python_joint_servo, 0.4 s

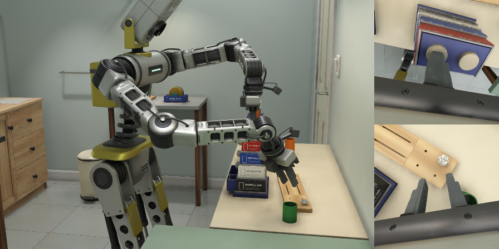R joints 57 24 -52 59 69 -66 -38, 624 -146 100, 31 41 -86, 84 -54 5, 31. L joints 102 17 -105 87 102 -79 77, 466 39 217, 1 -1 -100, 19 -98 1, 0. Torso joints 465. Base. Camera 813 -1464 577, -36 91 -22, 93 37 -2
right.servo_j([0.999, 0.422, -0.900, 1.024, 1.199, -1.152, -0.661])
right.gripper.move(0.031)
left.servo_j([1.781, 0.303, -1.839, 1.511, 1.782, -1.374, 1.348])
left.gripper.move(0.000)
torso.move(0.465)
base.move(0.000, 0.000, 0.000)

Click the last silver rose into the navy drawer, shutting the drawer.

right.servo_j([0.978, 0.284, -0.828, 0.806, 1.194, -0.910, -0.638])
left.servo_j([1.765, 0.300, -1.853, 1.510, 1.770, -1.360, 1.348])
